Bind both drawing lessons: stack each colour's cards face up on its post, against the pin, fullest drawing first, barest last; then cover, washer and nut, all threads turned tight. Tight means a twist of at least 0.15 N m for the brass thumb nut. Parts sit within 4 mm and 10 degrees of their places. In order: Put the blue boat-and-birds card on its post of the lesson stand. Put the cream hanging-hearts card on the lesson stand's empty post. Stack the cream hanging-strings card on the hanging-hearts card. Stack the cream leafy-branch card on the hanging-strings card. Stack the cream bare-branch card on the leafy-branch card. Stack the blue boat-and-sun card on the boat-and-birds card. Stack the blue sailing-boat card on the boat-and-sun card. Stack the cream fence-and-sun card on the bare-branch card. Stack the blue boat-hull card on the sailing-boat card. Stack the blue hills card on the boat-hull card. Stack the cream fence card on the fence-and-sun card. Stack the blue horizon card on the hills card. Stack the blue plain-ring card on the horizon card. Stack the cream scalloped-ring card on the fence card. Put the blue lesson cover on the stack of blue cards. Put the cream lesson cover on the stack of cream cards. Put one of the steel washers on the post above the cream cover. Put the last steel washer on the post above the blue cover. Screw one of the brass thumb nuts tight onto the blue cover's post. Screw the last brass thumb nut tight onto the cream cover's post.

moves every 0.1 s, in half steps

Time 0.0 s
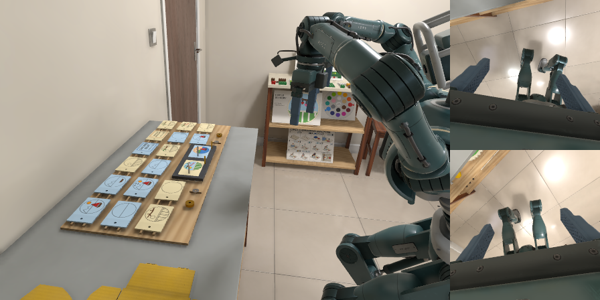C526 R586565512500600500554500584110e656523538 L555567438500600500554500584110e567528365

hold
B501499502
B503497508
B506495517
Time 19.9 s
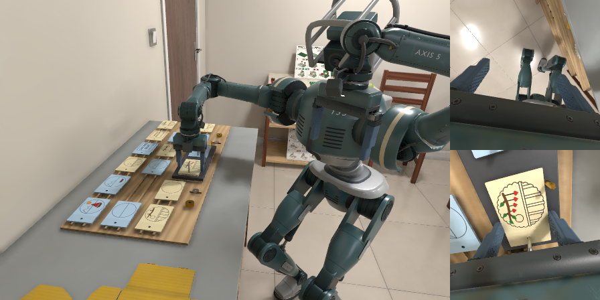C526 R472634483500600501599500487073e485575556 L563567392500600500440500580110e635528377

R500502500497500499511
hold
hold
hold
R500498500
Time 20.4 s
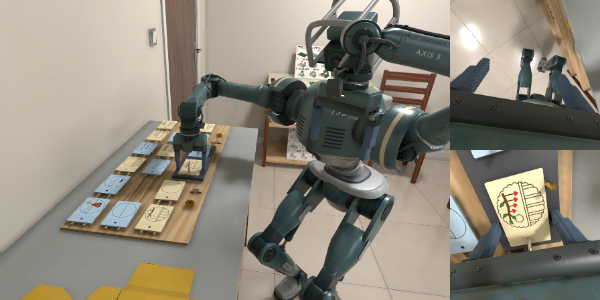C526 R472635483500600500599500487083e485575557 L563567392500600500440500580110e635528378

R497482503
R491468512
R471470538
R451480565
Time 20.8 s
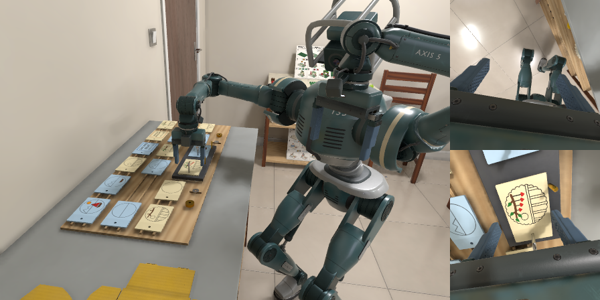C526 R469630487500600500599500487084e487575560 L563567391500600500440500580110e635528378

R440490582500498500500
R436494585
R434498588501498502500
R436500587
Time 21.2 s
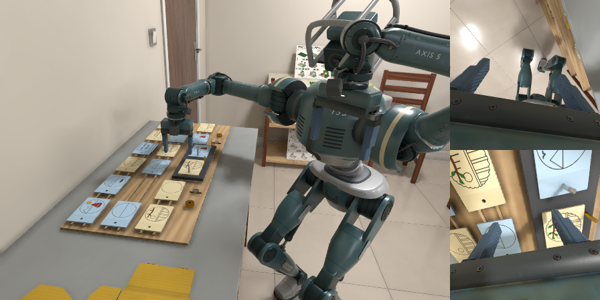C526 R456628505500600500599500488084e493576570 L563567392500600500440500580110e635528377

R439502582500498500500
R445502571
R460506553
R476510532
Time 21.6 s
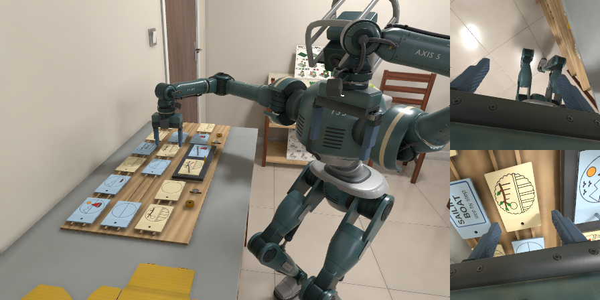C526 R444629521500600499599500489084e496578575 L563567392500600500440500580110e635528377

R488508515
hold
hold
hold
hold
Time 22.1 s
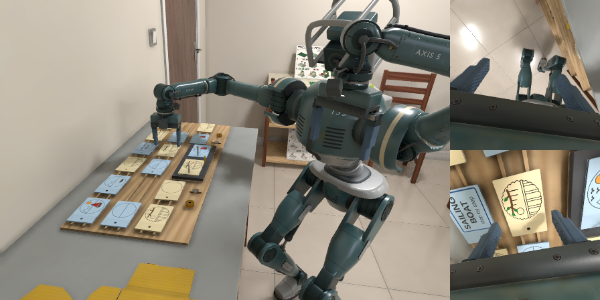C526 R443630523500600500599500489084e496578575 L563567392500600500440500580110e635528377

R499518498
R499534498
R500538500e501498502 Le502500499
R500530500
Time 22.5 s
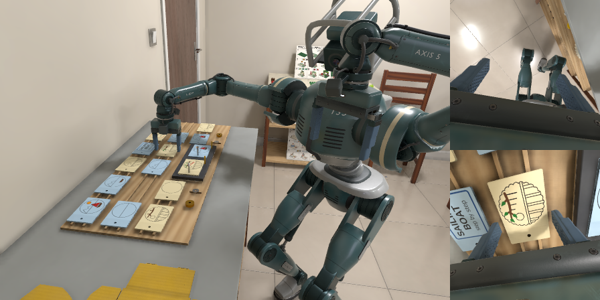C526 R443636523500600500599500489084e496578575 L563567392500600500440500580110e635528377

R500514500
R500506500
hold
hold
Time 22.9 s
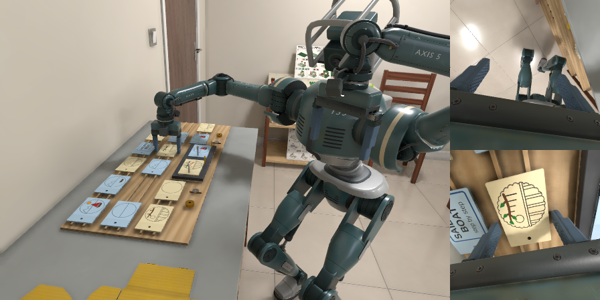C526 R443638523500600500599500489084e496578575 L563567392500600500440500580110e635528377

R500500500500502500460
R500500500500502500460
R500500500500500500460
R500500500500500500460
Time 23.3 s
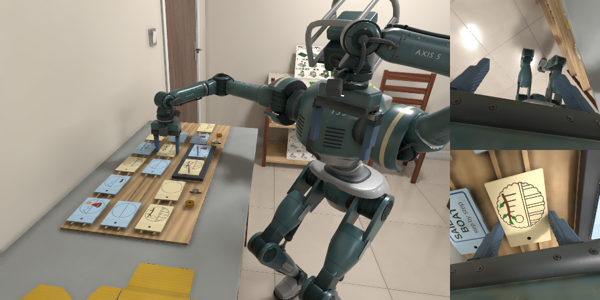C526 R443638523500600500599500489073e496578575 L563567392500600500440500580110e635528377

R500496500500500500490
R500482500500500500490
R503464497500500500490
R513444484
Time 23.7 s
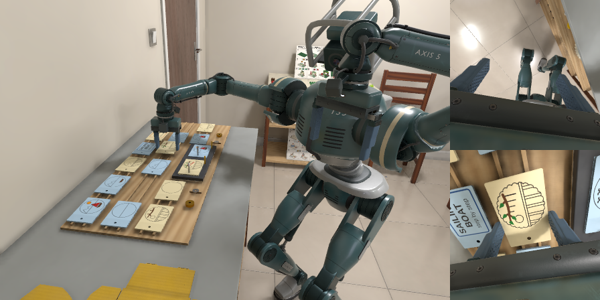C526 R443632522500600500599500488072e496578575 L563567392500600500440500580110e635528377

R526436467500498500500
R541446444
R551462430
R556476422500498500500
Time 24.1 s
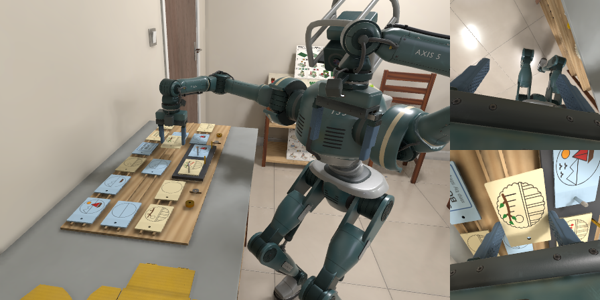C526 R452622509499600500599501489072e494576572 L563567392500600500440500580110e635528377

R560484418500498500500
R560494418e474486458
R558498421499498498500e475482456
R554502427e477484455
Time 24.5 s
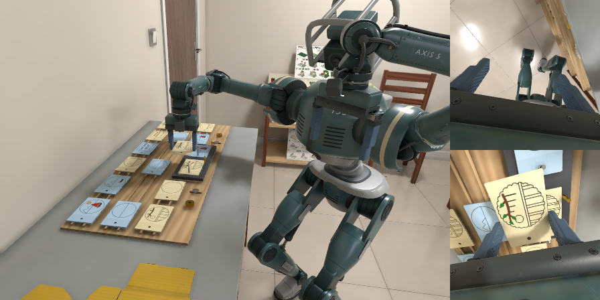C526 R465620492500600500600500491072e489573564 L563567392500600500440500580110e635528377

R549506435500498500500
R534512453
R518516474
R507512489
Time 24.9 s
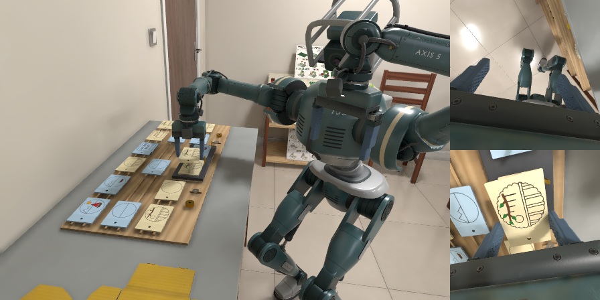C526 R471623483500600500600500492072e486572557 L563567392500600500440500580110e635528377

R501506497
hold
hold
R501500502
hold
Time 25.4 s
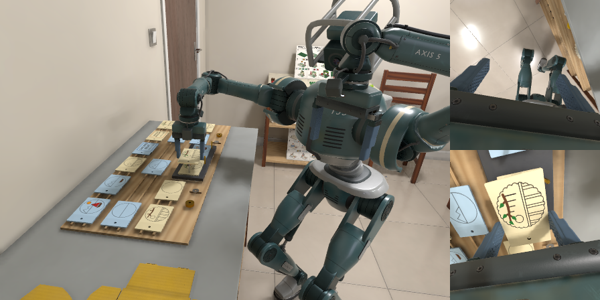C526 R471623483500600500600500492072e485572557 L563567392500600500440500580110e635528377

R501506502
R501512502
R500522500
R500530500
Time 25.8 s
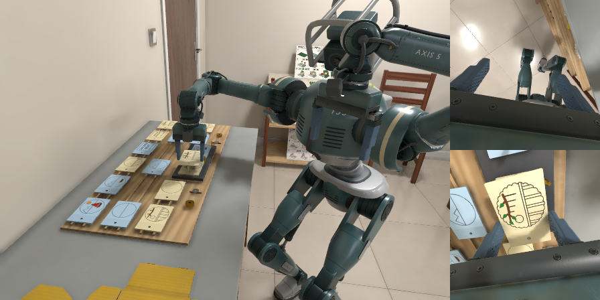C526 R471626483499600500600501492072e485573557 L563567392500600500440500580110e635528377

R500534500
R500536500
R500528500500504500500
R502516499500510500500
